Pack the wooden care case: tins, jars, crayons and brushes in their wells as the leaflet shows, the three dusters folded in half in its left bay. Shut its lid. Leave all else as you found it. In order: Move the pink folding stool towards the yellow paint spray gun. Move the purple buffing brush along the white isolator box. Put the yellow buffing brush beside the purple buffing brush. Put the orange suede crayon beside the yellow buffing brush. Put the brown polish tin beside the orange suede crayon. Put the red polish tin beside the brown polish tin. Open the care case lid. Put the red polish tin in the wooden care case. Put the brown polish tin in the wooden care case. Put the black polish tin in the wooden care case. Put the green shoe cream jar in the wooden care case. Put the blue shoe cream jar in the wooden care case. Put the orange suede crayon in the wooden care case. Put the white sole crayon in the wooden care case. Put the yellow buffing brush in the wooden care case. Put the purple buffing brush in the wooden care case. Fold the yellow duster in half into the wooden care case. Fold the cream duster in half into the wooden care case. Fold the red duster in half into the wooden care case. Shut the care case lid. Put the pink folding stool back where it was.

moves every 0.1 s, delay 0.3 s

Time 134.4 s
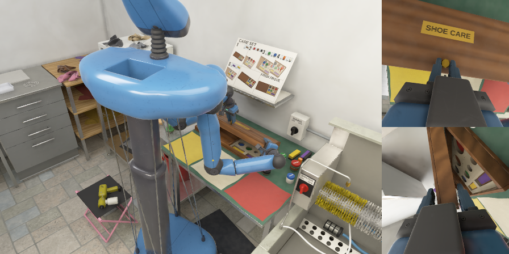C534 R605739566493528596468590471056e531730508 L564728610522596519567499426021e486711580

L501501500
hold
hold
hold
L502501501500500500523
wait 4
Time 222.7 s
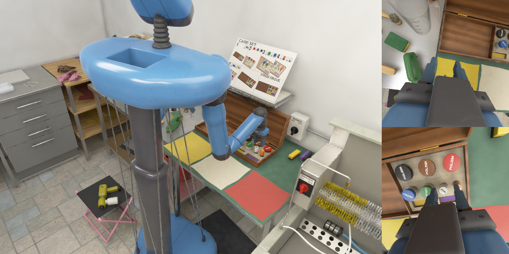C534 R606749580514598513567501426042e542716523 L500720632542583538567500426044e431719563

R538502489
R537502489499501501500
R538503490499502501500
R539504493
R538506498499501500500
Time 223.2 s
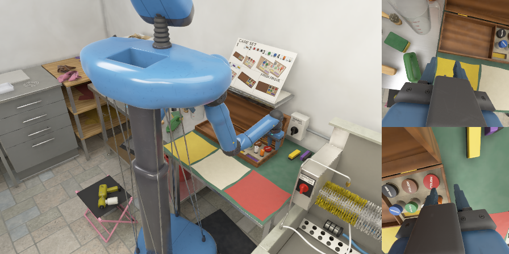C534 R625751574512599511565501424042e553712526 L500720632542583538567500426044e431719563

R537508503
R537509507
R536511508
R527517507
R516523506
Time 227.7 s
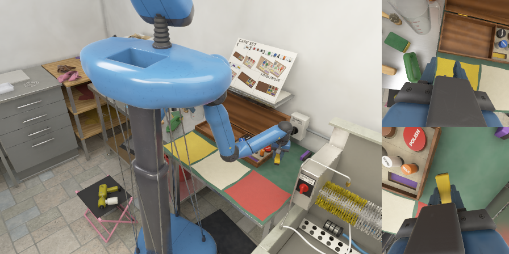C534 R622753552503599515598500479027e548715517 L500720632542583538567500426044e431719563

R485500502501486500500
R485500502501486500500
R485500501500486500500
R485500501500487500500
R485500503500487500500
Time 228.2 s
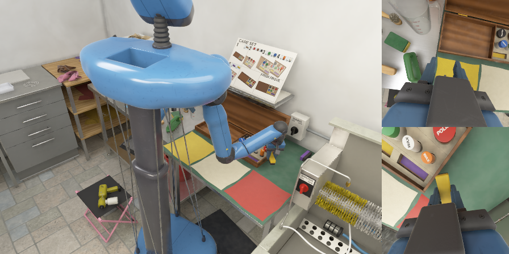C534 R613753553498599517600500509027e542717515 L500720632542583538567500426044e431719563

R484500507500486501500
R484500511501486501500
R484501514501486500500
R483501516500486500500
R482500517500486500500
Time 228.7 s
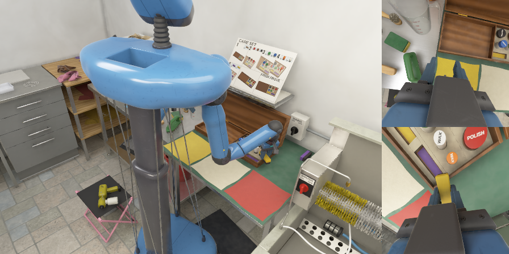C534 R605753555494599516595501532027e538717515 L500720632542583538567500426044e431719563

R483500517500486500500
R482500519500486500500
R480500522500488500500
R477501526500492500500
R476501530500496500500
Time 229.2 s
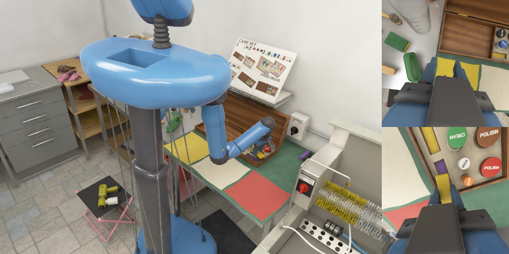C534 R595754564490599514583500556027e536718515 L500720632542583538567500426044e431719563

R475500532500498500500
R476501532500499500500
R479506529
R483510523500500500500
R489514514
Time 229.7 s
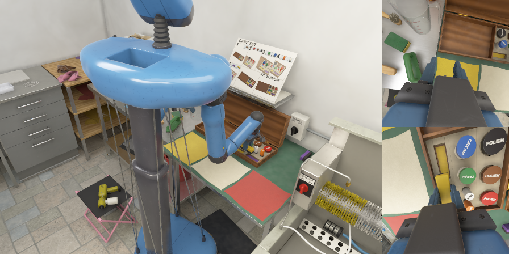C534 R582754578489599512574500567027e534718518 L500720632542583538567500426044e431719563

R495515507
R499510502
R500503500
hold
hold
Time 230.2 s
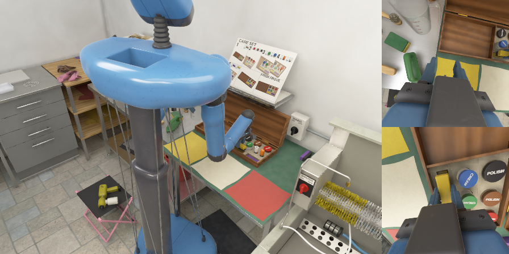C534 R574760589489599511574501567027e533718520 L500720632542583538567500426044e431719563

hold
R500501500
R500502499
R499503499
R500503500
R500502500
R501502500
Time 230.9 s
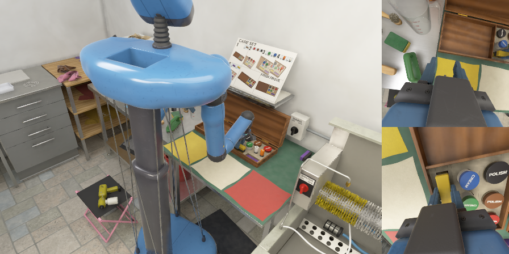C534 R574761589489599511574500567027e533718520 L500720632542583538567500426044e431719563

R500502500
R500502500
R500502500
R501502500
R501502500
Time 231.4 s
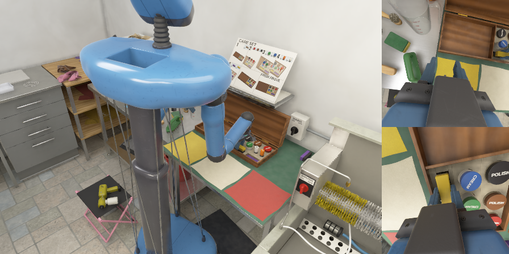C534 R574763589489599511574500567027e533718519 L500720632542583538567500426044e431719563

R501502500
R500502500
R500502500
R500502500
R500502500
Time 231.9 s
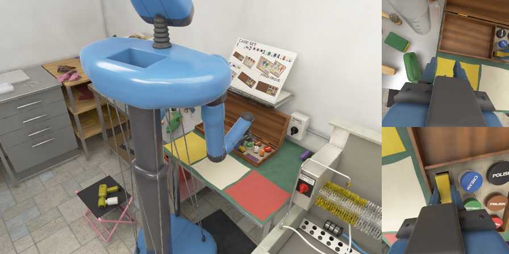C534 R574764589489599511574500567027e533718519 L500720632542583538567500426044e431719563

R500502500
hold
hold
R501500500500500500500
hold
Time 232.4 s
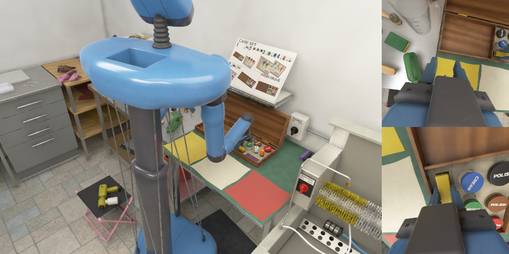C534 R574764589490599511574500567027e532718519 L500720632542583538567500426044e431719563

hold
hold
R500500500500500500510
R500500500500500500506
hold
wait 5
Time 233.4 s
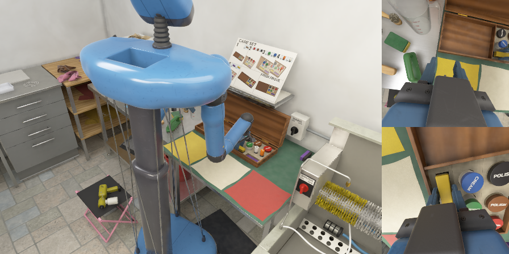C534 R574764589490599511574500567033e532718519 L500720632542583538567500426044e431719563

R501491500
R501482499
R500478499
R500480500
R500488500
R500496500
hold
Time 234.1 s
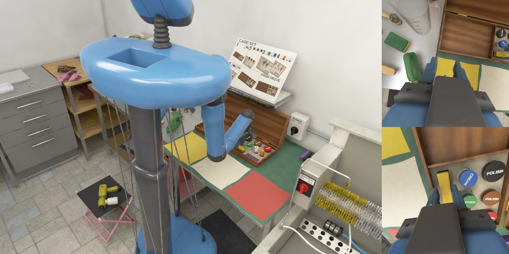C534 R574756589490599511574500567033e533718520 L500720632542583538567500426044e431719563

hold
R508499492501502501517
R516498483501504502500
R522497476502506502500
R526497472502508501500
R527498472502510501500
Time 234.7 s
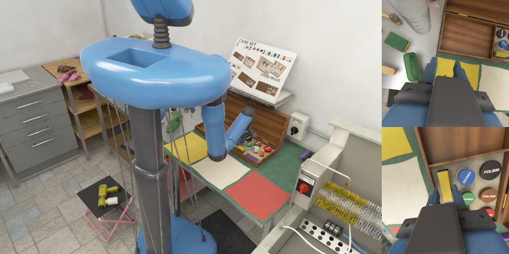C534 R575755588490599512575500567033e534718520 L500720632542583538567500426044e431719563

R526498476502512501500
R523498482501514501500
R520499486500514500500
R519500488500514500500
R519500488501514500500
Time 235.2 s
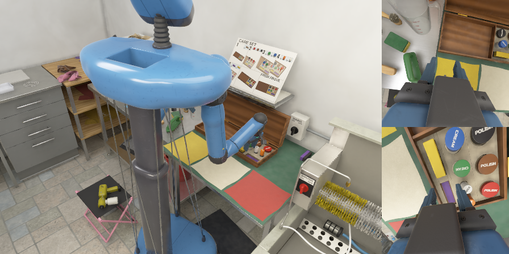C534 R589753574489598518585500553050e535718516 L500720632542583538567500426044e431719563

R519500488501514500500
R518500488500515500500
R518500488500515500500
R518500488500514500500
R518499488501514500500
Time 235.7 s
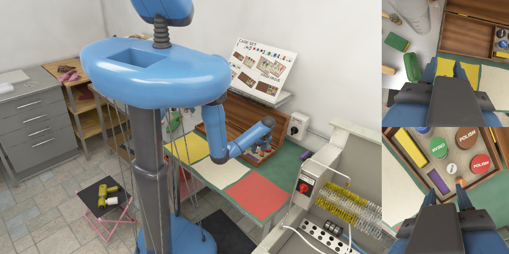C534 R600753566494597522597500526050e537718516 L500720632542583538567500426044e431719563

R519499488501514500500
R519500488500514500500
R519500488500515500500
R518500487501515500500
R519499488501514499500
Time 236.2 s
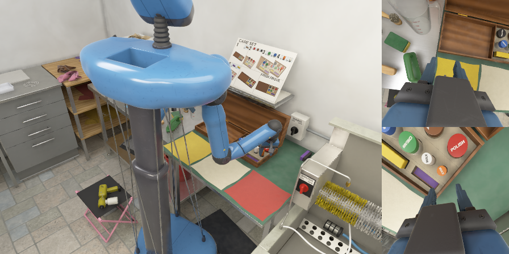C534 R609753560499597524600501501050e539717515 L500720632542583538567500426044e431719563

R523500492501514499500
R527501497501514500500
R532501502501514500500
R537501506500514499500
R539501508500515499500
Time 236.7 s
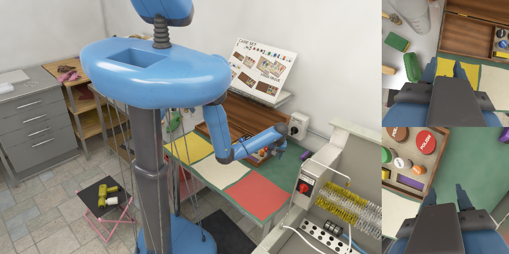C534 R620753554506597524596500473050e544716515 L500720632542583538567500426044e431719563

R538501508501515499500
R538501508502514499500
R538501508501514499500
R539501509501513498500
R539502512501512498500
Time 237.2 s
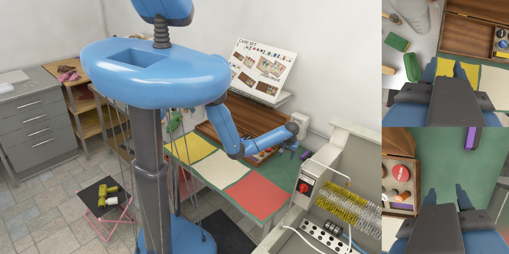C534 R640753557513596523585501448050e557712519 L500720632542583538567500426044e431719563

R537504517501508499500
R535505522
R531507522
R526508520
R519510515
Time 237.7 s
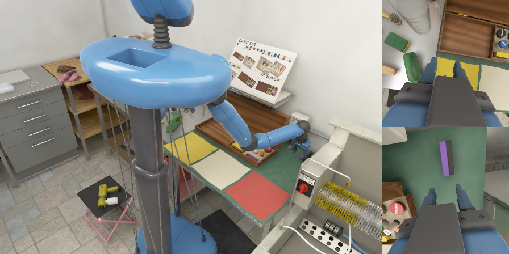C534 R661755564520596521571501430050e574702525 L500720632542583538567500426044e431719563

R512510510
R505507505500500500500
hold
hold
hold
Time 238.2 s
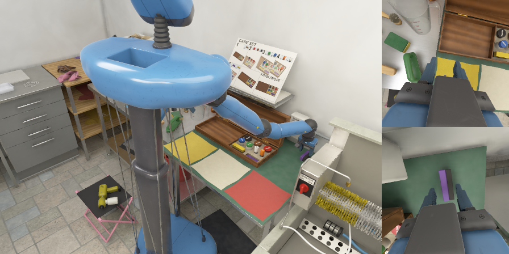C534 R673760573520596521571501430050e588687533 L500720632542583538567500426044e431719563

hold
R503506499500502500500
R505512499500504500500
R504515500500503500500
R502515500
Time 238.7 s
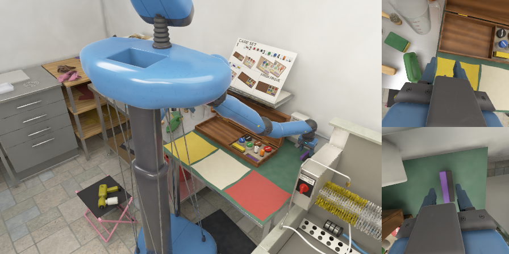C534 R674760574520596521571501430050e589686533 L500720632542583538567500426044e431719563

R500509500
hold
R500500500
hold
hold
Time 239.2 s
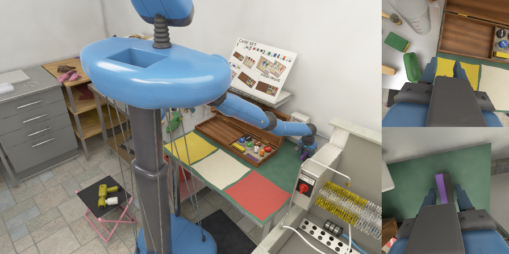C534 R675767574521596520568501427050e594680535 L500720632542583538567500426044e431719563

R501500500500501500494
hold
hold
hold
hold
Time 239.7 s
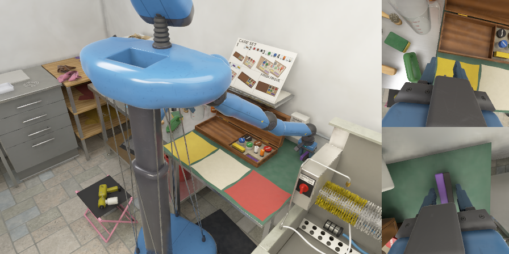C534 R675767574521596520568501426050e594679535 L500720632542583538567500426044e431719563

R500500500500500500494
hold
R500500500500500500494
hold
R500500500500500500494
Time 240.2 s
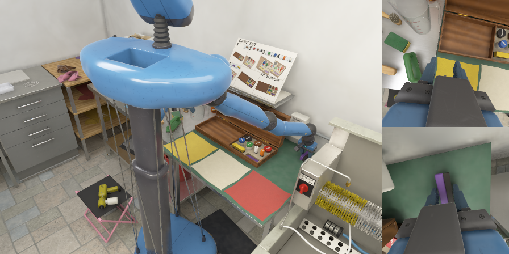C534 R675767574521596520568500426038e594680535 L500720632542583538567500426044e431719563

hold
R500500500500500500494
hold
hold
R497494496
R492487492
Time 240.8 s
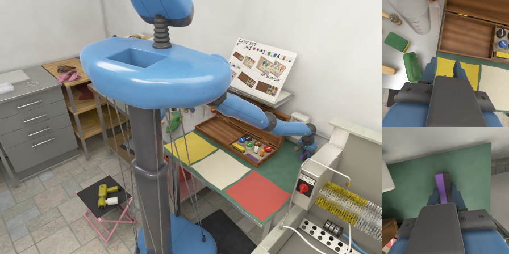C534 R675767574521596520568500426031e594680535 L500720632542583538567500426044e431719563

R483489486
R475493480
R470496476
R469497475
R469499475
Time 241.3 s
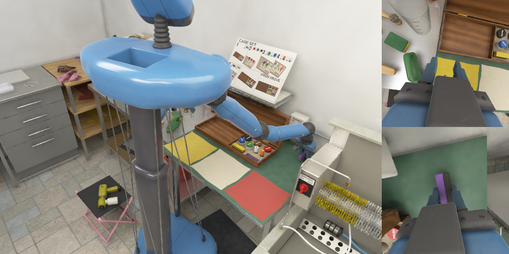C534 R668762568522596520568500426031e581696529 L500720632542583538567500426044e431719563

R469501474
R469501474
R469501474
R470501474500501501500
R470501474
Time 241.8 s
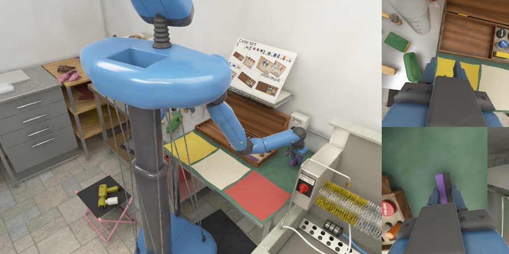C534 R651761554522595520568500426031e562710519 L500720632542583538567500426044e431719563

R472503476
R475506478
R482509484
R488511490
R494509495
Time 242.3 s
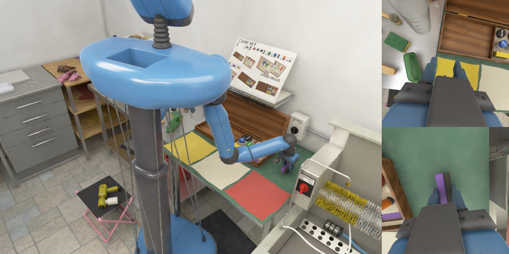C534 R635763540521596520567501426031e545716512 L500720632542583538567500426044e431719563

hold
hold
hold
R500501500
hold
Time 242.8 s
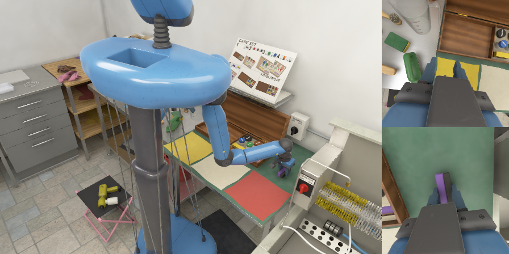C534 R632766537521596520567501426031e541717511 L500720632542583538567500426044e431719563

R500501500
R500501500
R500502500
hold
R500500500
hold
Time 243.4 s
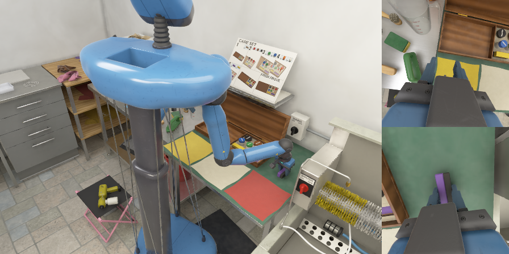C534 R632767537521596520567501426031e541717511 L500720632542583538567500426044e431719563

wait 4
R501498498
R500496495
R499496492
R498498489
R499499488
R499500488
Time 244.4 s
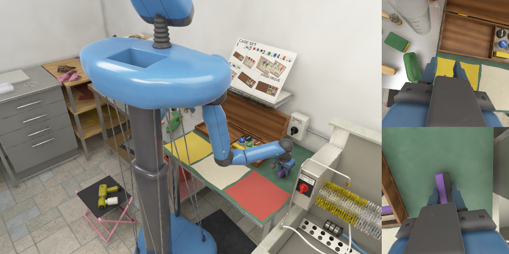C534 R632766536521596520567501426031e541717511 L500720632542583538567500426044e431719563

R499501488
R499502489
R499502492
R499503495
hold
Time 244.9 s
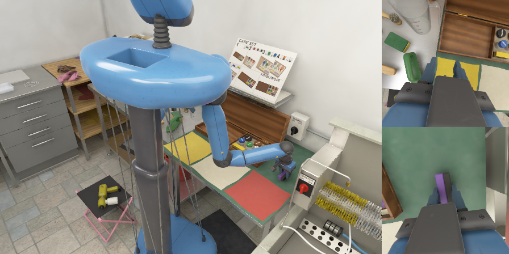C534 R631766530521596520567501426031e540717510 L500720632542583538567500426044e431719563

hold
R500500500
hold
R500500500500500500540
R500500500500500500540
R500500500500500500540
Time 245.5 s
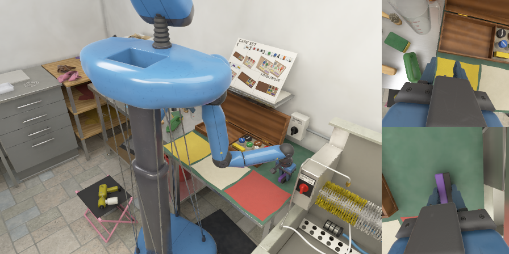C534 R631767528521596520567501426031e539718509 L500720632542583538567500426044e431719563

R501500500500500500540
R501500500500500500540
R500500500500500500540
R500500500500500500530
hold
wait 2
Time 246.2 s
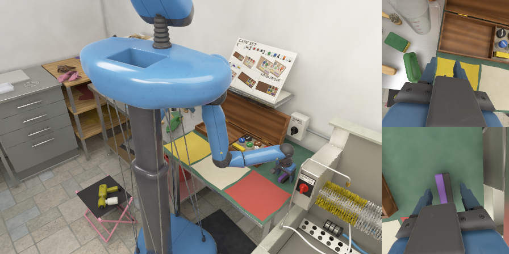C534 R631767528521596520567501426071e539718509 L500720632542583538567500426044e431719563

hold
hold
R500489500
R500480500499498500500
R498484501496493502500
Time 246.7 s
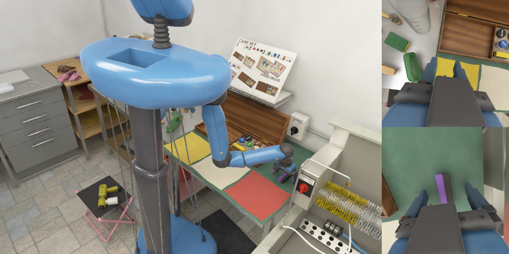C534 R631767528521596520567501426094e539718509 L500720632542583538567500426044e431719563

R497492502494489504500
R497496502494488504500
R497498502494488504500
R497498502494487504500
R497497502494487504500
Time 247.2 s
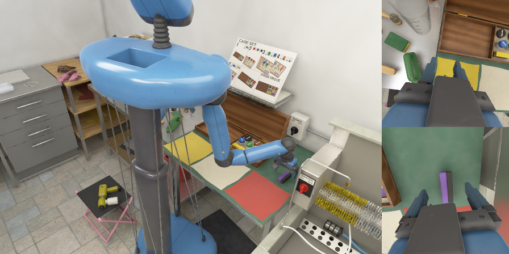C534 R629760528515598516577498436094e543717510 L500720632542583538567500426044e431719563

R496497502493487504500
R497497502493488504500
R498497502494488504500
R497498502494487504500
R497498501493487504500
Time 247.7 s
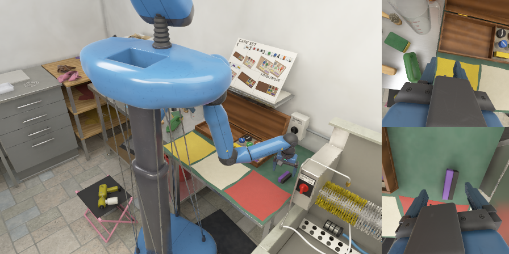C534 R628759529506600507589498455094e546716512 L500720632542583538567500426044e431719563

R498498501493488504500
R498499501492489502500
R499500500491489500500
R499500499490489499500
R500500499490490499500
